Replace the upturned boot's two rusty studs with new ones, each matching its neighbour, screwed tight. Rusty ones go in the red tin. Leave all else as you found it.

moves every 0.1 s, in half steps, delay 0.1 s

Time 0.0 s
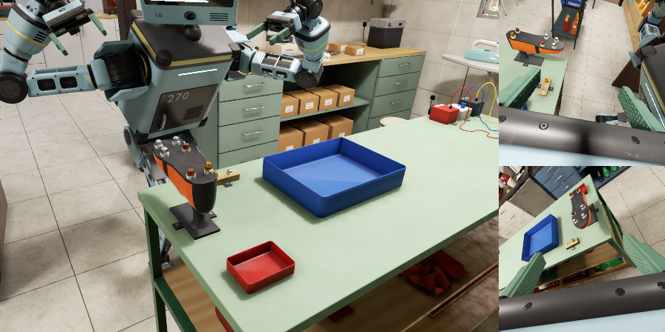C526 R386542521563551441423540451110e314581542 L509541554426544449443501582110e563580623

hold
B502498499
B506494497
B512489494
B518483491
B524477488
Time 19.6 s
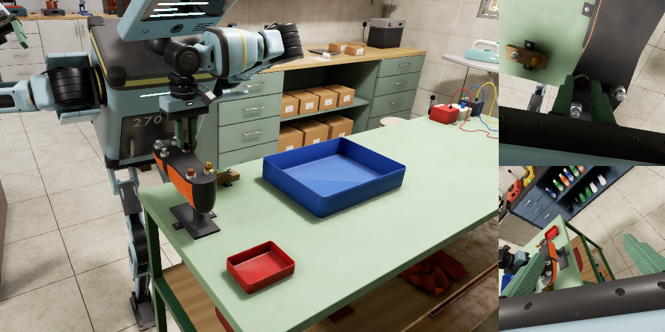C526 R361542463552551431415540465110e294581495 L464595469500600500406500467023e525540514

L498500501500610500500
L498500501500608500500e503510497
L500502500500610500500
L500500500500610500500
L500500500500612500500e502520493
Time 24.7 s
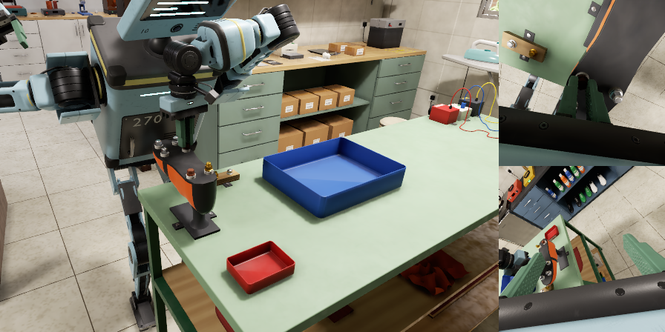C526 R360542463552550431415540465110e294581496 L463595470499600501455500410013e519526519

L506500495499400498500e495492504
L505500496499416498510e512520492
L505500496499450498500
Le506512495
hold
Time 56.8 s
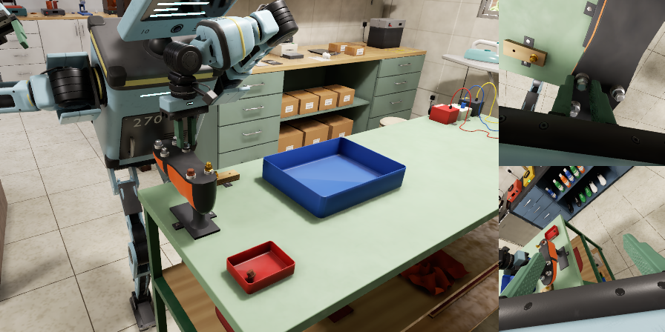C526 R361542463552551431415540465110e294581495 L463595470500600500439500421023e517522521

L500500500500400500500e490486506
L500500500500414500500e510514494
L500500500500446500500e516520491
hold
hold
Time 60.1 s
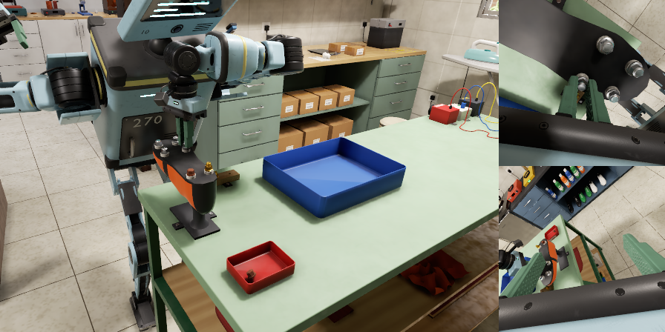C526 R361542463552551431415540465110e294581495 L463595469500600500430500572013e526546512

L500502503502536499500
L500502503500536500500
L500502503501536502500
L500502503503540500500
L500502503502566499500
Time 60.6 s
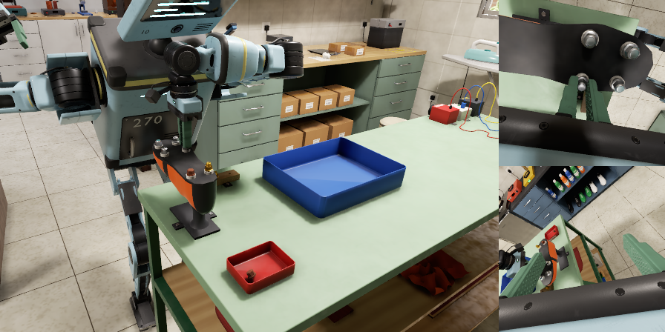C526 R361542463552551431415540465110e294581495 L463595469500600500456500590013e527549511

L500502503500594500500e502514496
L500502503500608500500
L500502503502612499500
L501502502502612499500
L500502500500612500500
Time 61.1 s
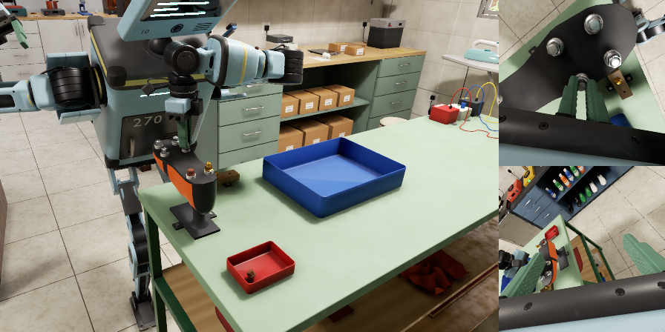C526 R361542463552551431415540465110e294581495 L463595470501600500544500590013e527554509

L500502500500610500500
L500502500500610500500
L498502501500612500500e500512497
L497502500500612500500
L497502500502600499500e500488503
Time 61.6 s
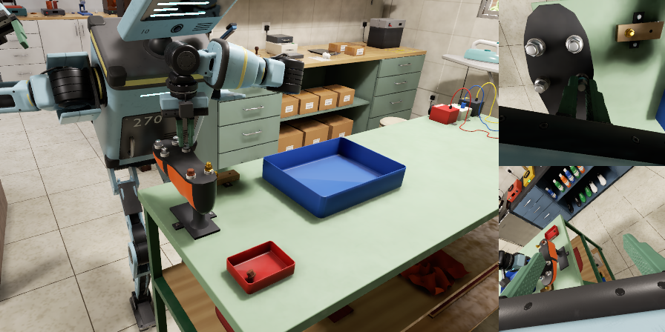C526 R361542463552551431415540465110e294581496 L463595470500600499600500508013e527558508

L497502500500588500510
L497502500500554500500
hold
hold
L500500500500496500500
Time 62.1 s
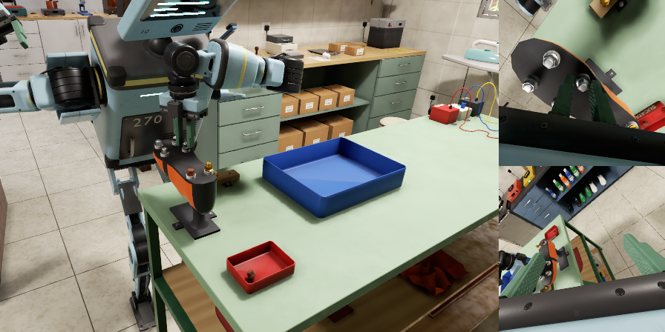C526 R361542463552550431415540465110e294581496 L463595470500600499590499457023e527557508

L500500500500468500500e500488503
L500500500500434500500
L502498499500408500500
L500500500500394500500
L500500500500390500500
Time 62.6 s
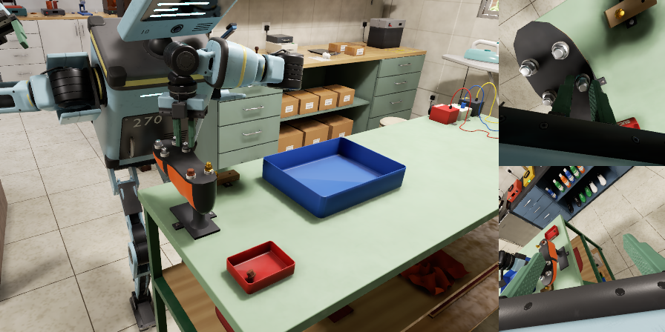C526 R361542463552550431415540465110e294581495 L463595470501600500598499519023e526554509

L500500500500390500500e502476509
L501500502500388500500
L503498500500388500500
L500500500498388501500
L500500500498388501500e499476508
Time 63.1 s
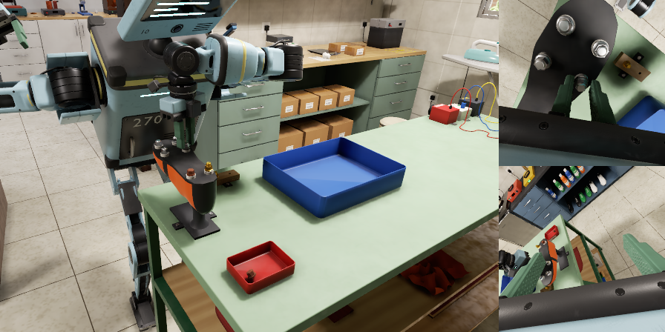C526 R361542463552551431415540465110e294581495 L463595470500600500542499591023e527548511

L500500500500388500500
L500498500500388500500
L500500500500388500500e495472510
L500500500500388500500
L502500499500388500500
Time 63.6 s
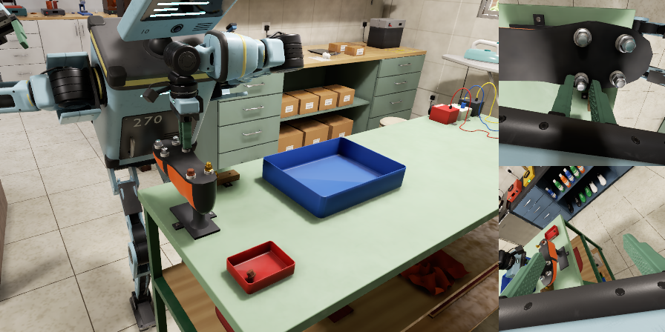C526 R361542463552550431415540465110e294581495 L463595470500600500443500582023e525541514

L502500499500390500500
L500500500500414500500e493472511
L500500500500446500500
L500500500500462500500
L500500500500464500500
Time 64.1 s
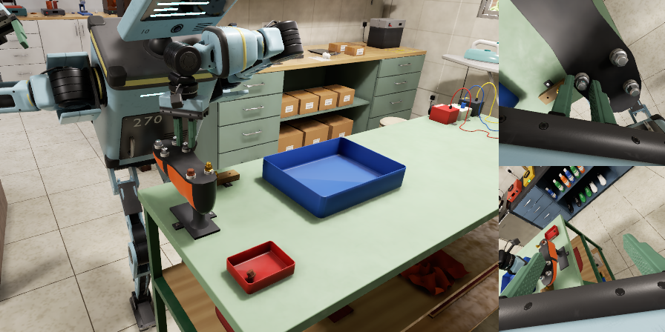C526 R361542463552550431415540465110e294581495 L463595470500600501402500519023e524535516

L500500500500464500500
L500500500500460500500
L500500500500436500500
L500500500499406498500
L500500500499392498500
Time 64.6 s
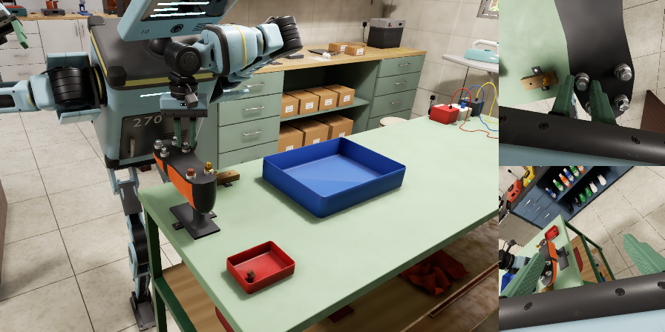C526 R361542463552550431415540465110e294581495 L463595470500600500404500471023e522531517

L500498500500388500500e482462516
L502498499498388501500
L502500499498390501500
L500502500500400500500e494494502
L500500500500414500500e508514494
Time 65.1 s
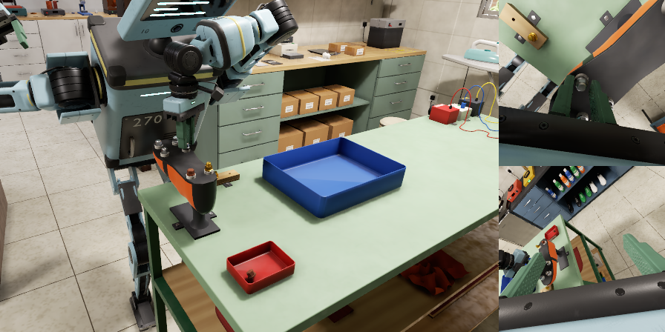C526 R361542463552550431415540465110e294581496 L463595470500600499476499403023e518524520

L502500499500446500500
hold
L498500501
L498500501500500500477
hold
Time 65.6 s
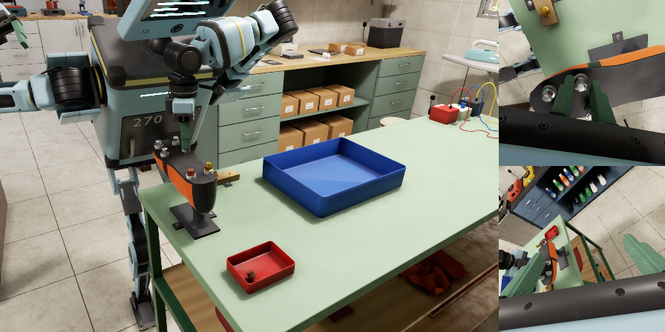C526 R361542463552550431415540465110e294581496 L463595470500600499508499400023e519525520

hold
hold
hold
hold
L500500500501536502500e520536486
L500500500501572502500
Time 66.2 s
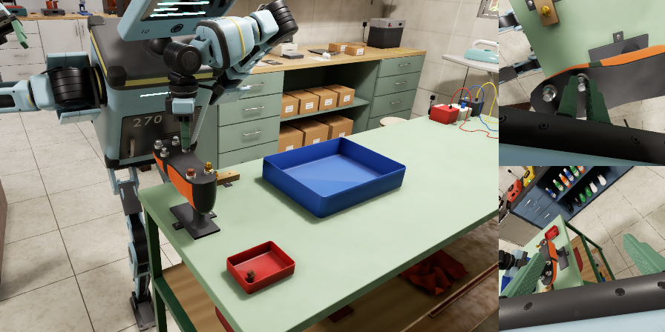C526 R361542463552550431415540465110e294581495 L463595470500600500490500400013e521528519

L500500500500594500500
L498500501500604500500
L498500501500610500500
L498500501500612500500
L498500501500612500500
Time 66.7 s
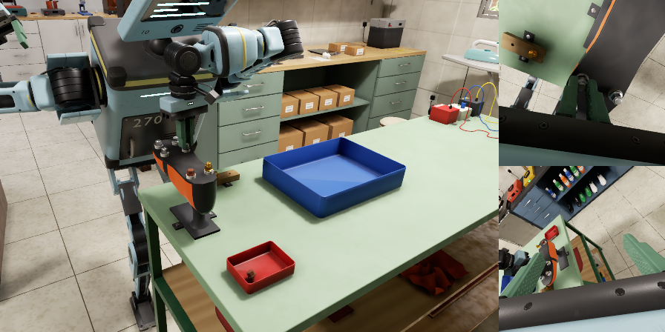C526 R361542463552551431415540465110e294581495 L463595469500600500417500445013e525537515

L498500501500606500500
L498500501500582500500
L500500503501554502500
L500500503503540500500
L500500503502536499500
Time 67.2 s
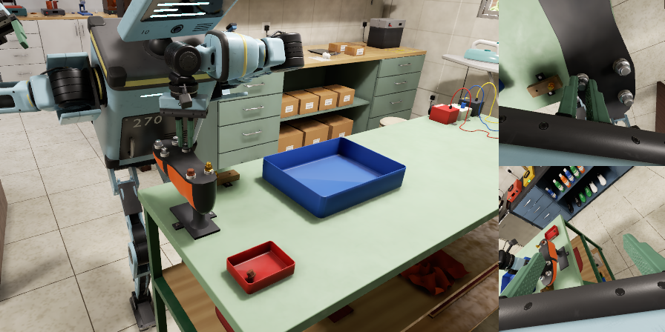C526 R361542462552551431415540465110e294581495 L463595469500600500401500510013e526543513

L500500503500536500500
L500500503500536500500e500500500
L500500503500536500500e496490501
L500500503500536500500
L500500503500536500500
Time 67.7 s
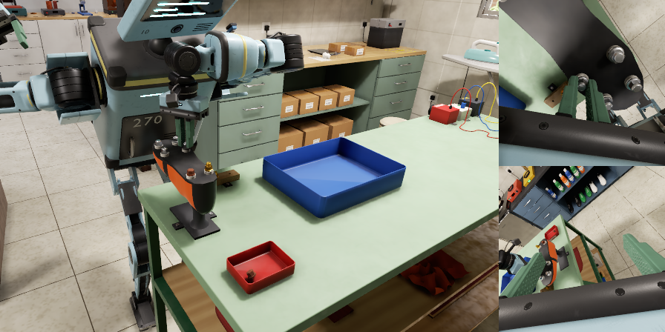C526 R361542463552551431415540465110e294581495 L463595469500600500410500543013e526544513

L500500503500534500500
L500500503502534499500
L500500503502536499500
L500500503500558500500
L500500503500588500500e502514496
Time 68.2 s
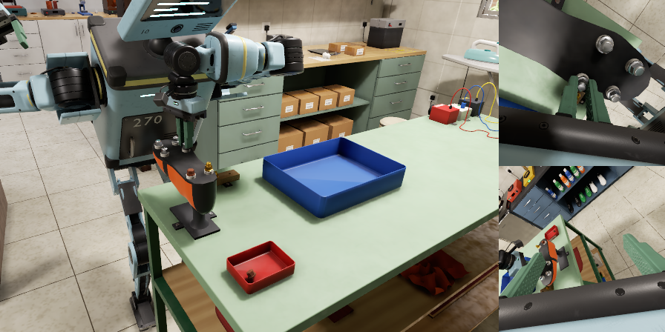C526 R361542462552551431415540465110e294581495 L463595469500600500433500575013e527547512

L500500503502606499500
L500500503502612499500
L500502503501612502500
L500502503501612502500e500518494
L498502501502612499500
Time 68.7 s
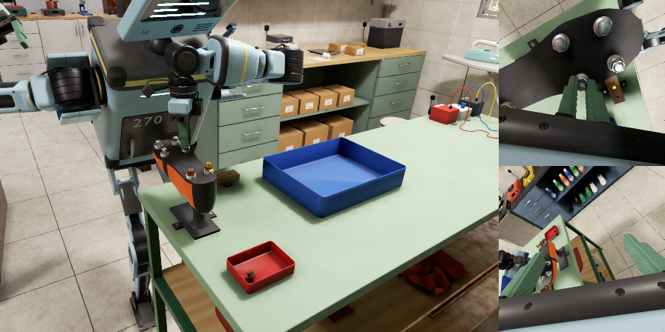C526 R361542463552551431415540465110e294581495 L463595470500600500538500592013e527552510

L498502501502612499500
L498502501500612500500
L498502501500614500500
L498502501501612502500
L498502501501612502500e500512497
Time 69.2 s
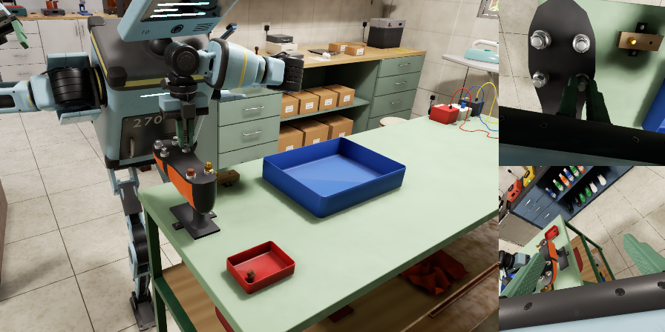C526 R361542463552551431415540465110e294581495 L463595470500600500597500523013e527558508

L498502501500604500500e501484504
L497502500500590500510e502470509
L497502500500560500500
L497500500500524500500
L500498500500506500500
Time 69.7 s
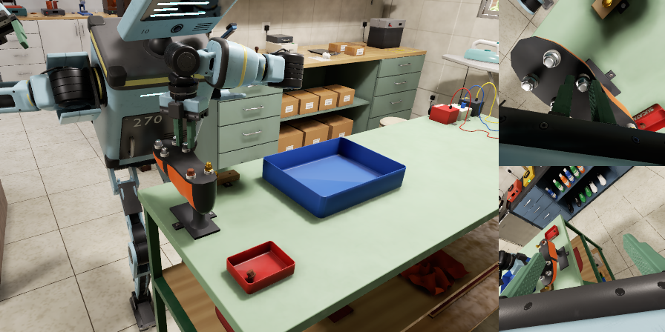C526 R361542463552550431415540465110e294581495 L463595470500600499591500458023e527554509

L503500500500500500500
L503500500500474500500
L500500500500440500500
L499500498500412500500
L500500500500398500500e497476505
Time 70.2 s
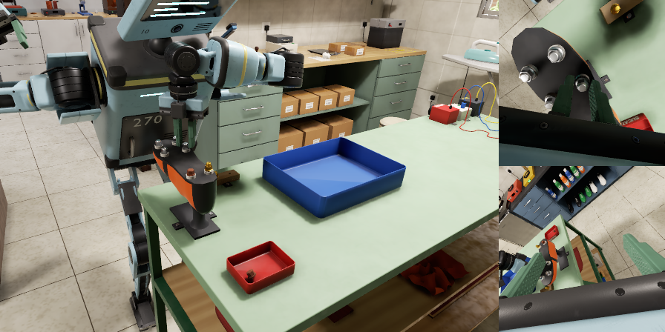C526 R361542463552550431415540465110e294581495 L463595470500600499600500496023e527553510

L500500500500390500500
L500500500500388500500
L500500500500386500500
L502500499500388500500e499476508
L502500499500388500500
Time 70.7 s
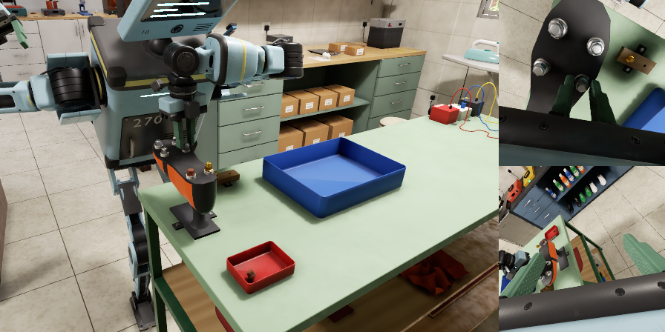C526 R361542463552551431415540465110e294581495 L463595470501600500546500589023e526547511

L500500500500388500500
L500500500500388500500e496470511
L500500500498388501500
L500498500498388501500
L501500502500390500500
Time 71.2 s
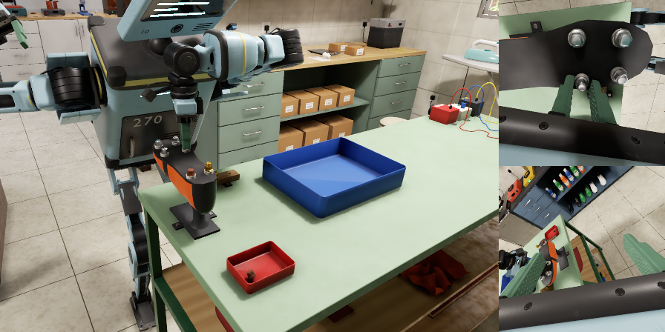C526 R361542463552550431415540465110e294581495 L463595470500600500446500584023e525539514

L500500500500412500500
L500500500500440500500
L500500500500458500500e494484505
L500500500500464500500
L500500500500464500500
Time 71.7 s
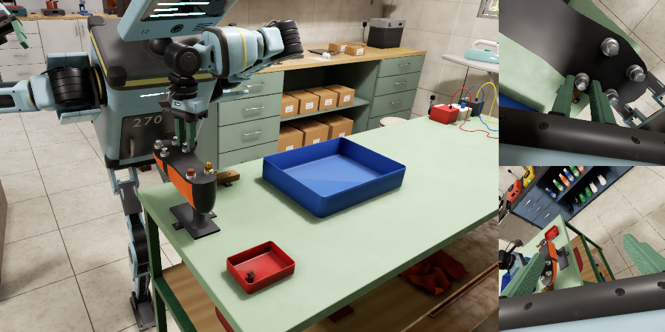C526 R361542463552550431415540465110e294581495 L463596470500600500411500546023e524535516

L500500500500462500500
L500500500500464500500
L500500500500464500500
L500500500500464500500
L500500500500462500500
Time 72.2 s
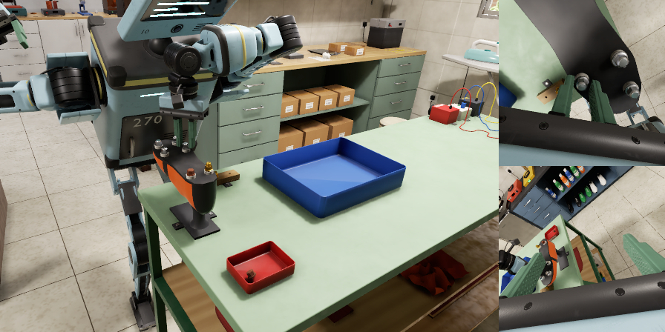C526 R361542463552550431415540465110e294581495 L463596470500600500401500513023e523533517

L500500500500464500500
L500500500500462500500
L502500499500442500500e489478509
L502500499500412500500
L500498500500392500500
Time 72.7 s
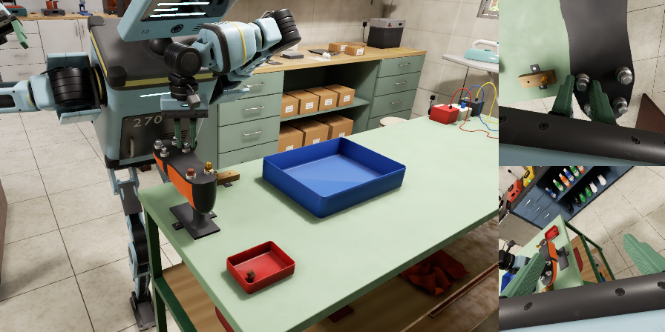C526 R361542463552550431415540465110e294581495 L463596470499600500407500464023e521528519

L500498500500390500500
L500500500500412500500e478468514
L500500500500440500500
L500500500500458500500
L502500499500462500500
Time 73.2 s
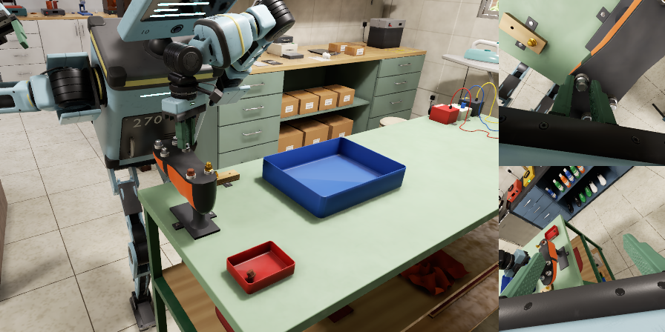C526 R361542463552550431415540465110e294581495 L463595470499600500454500411023e516521522

L502500499499464498500
L500500500499464498500
L498500501500450500500e506502500
L500500500501432502500e519520492
L502500499500444500500e519522492
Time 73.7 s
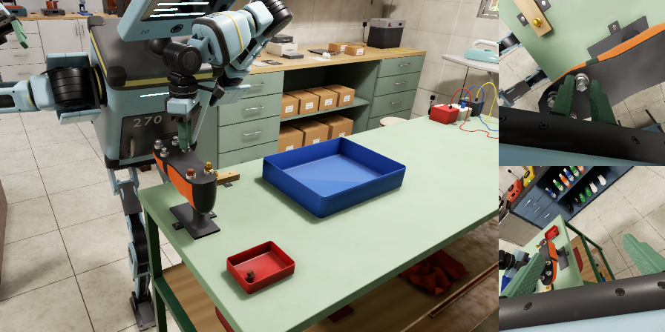C526 R361542463552551431415540465110e294581495 L463596470500600500504500400023e516521522

L500500500500474500500
hold
L500500500500500500477
hold
hold
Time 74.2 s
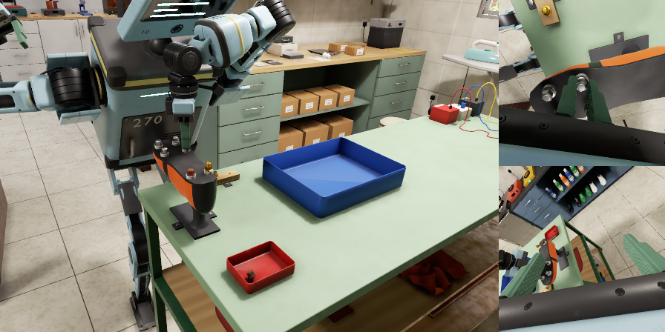C526 R361542463552550431415540465110e294581495 L463595470500600500510500400013e517522521

hold
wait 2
L500500500500536500500e527540482
L500500500500572500500e542568472
L498500501501594502500
L498500501501606502500
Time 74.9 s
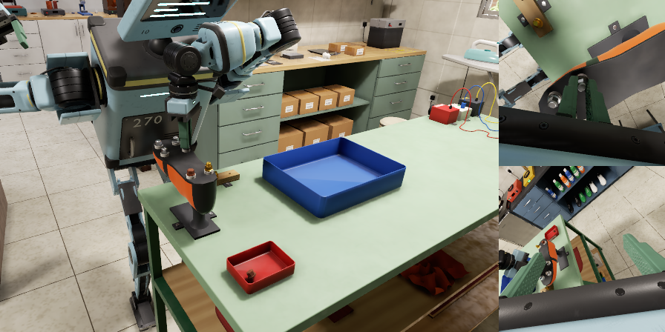C526 R361542462552551431415540465110e294581495 L463595470500600500456500410013e523532517

L498502501500610500500
L498502501500612500500
L498502501501612502500
L498502501501606502500
L500502503500582500500
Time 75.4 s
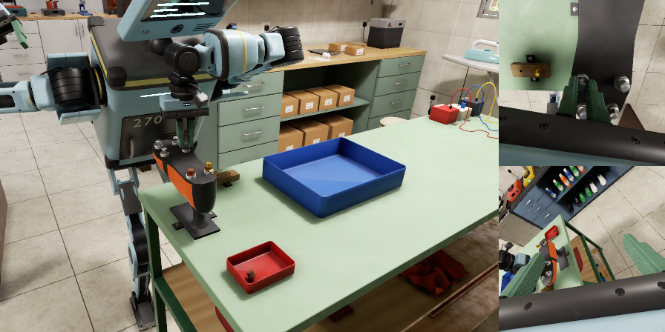C526 R361542463552551431415540465110e294581495 L463595469500600500402500481013e526541514

L500502503500554500500e502510496
L500502503502540499500
L500502503502536499500
L500502503501536502500
L500502503501538502500
